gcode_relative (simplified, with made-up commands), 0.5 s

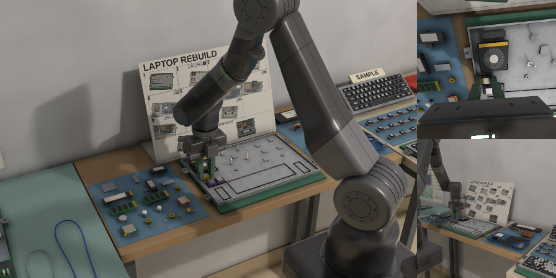R 505 155 28, -1 0 -100, 1 -100 0, 22. Base. Camera -507 653 835, 76 -38 -52, -45 -89 -1

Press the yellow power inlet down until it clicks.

G91 G1 X0.0 Y-0.1 Z9.1
